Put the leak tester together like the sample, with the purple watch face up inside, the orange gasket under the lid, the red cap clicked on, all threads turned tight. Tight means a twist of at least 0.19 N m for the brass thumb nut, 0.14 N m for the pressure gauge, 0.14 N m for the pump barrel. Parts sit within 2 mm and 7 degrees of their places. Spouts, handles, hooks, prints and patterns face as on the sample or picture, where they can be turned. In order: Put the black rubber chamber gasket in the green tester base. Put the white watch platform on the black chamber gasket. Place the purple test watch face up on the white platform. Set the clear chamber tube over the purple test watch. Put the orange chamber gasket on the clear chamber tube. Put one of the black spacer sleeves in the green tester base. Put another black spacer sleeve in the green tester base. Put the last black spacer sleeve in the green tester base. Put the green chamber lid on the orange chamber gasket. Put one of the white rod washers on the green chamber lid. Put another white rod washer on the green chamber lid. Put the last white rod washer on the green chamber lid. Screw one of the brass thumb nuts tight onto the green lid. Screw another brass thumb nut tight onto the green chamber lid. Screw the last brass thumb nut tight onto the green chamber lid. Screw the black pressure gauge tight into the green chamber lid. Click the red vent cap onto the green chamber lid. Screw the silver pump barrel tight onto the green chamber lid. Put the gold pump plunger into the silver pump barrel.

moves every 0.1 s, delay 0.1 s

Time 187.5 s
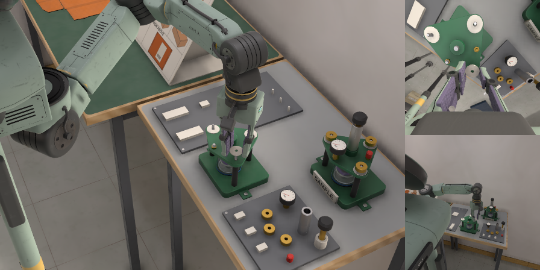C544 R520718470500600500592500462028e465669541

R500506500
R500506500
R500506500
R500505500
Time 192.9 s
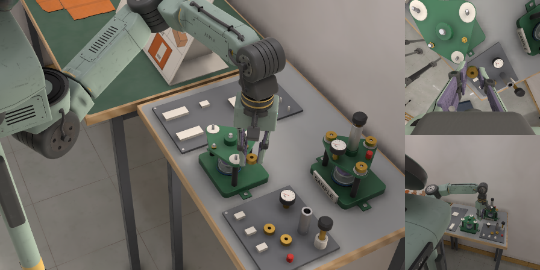C544 R524714469500600499600500492023e470669537

R473492541500485500500e458495526
R472495544501484500500e453496526
R471499544501485501500e454501524
R474503540500487501500e458505520
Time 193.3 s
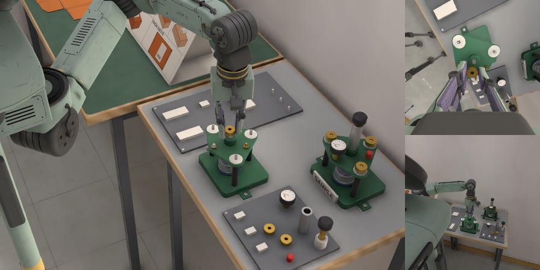C544 R512712488501600500599499515023e451669548

R482508529500490501500
R489511516500494501500
R496509507
R499503502500499500500
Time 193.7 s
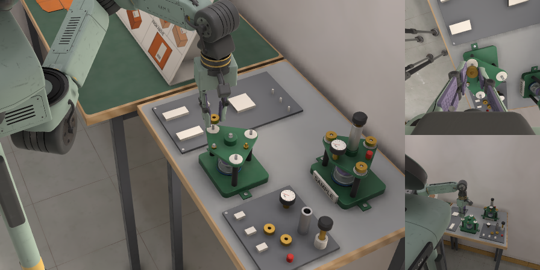C544 R508716494500600500597500523023e441671553

R500500500
hold
hold
R500502500
R500504500
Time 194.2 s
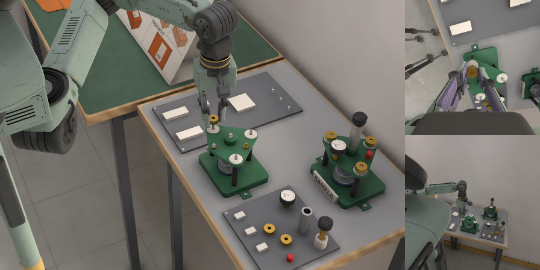C544 R508716494500600500597500523023e441672553

R500505500
R500505500
R500505500
R500505500
